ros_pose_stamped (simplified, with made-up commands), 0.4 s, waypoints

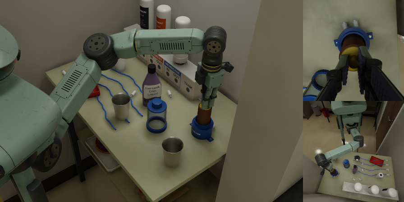R 718 -299 155, 0 0 -100, -52 -85 0, 13. Base. Camera -130 -639 963, 62 41 -67, 56 -83 0
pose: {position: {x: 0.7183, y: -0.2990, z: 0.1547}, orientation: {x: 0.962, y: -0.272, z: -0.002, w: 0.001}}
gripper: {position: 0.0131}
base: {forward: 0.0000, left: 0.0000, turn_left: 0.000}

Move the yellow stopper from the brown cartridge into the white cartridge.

pose: {position: {x: 0.7183, y: -0.2990, z: 0.1637}, orientation: {x: 0.962, y: -0.273, z: -0.003, w: 0.002}}
gripper: {position: 0.0000}
base: {forward: -0.0001, left: 0.0002, turn_left: 0.000}
